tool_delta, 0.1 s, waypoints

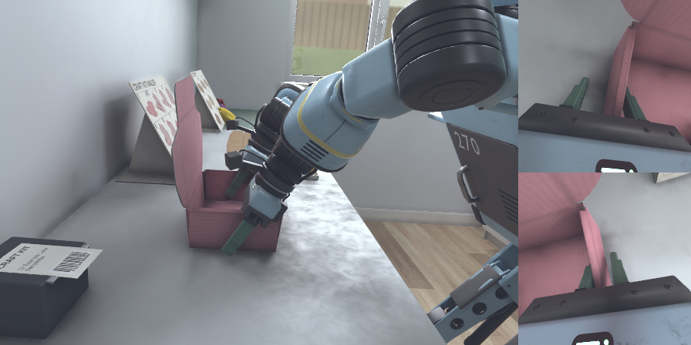R -47 307 934, -49 87 0, -1 0 100, 22. L -30 317 677, -52 86 3, -1 -4 100, 56. Base. Camera 343, 2 27 96, 100 -6 0

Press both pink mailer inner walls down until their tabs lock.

R501500500500500500478 L497499504501500501499 B500500500
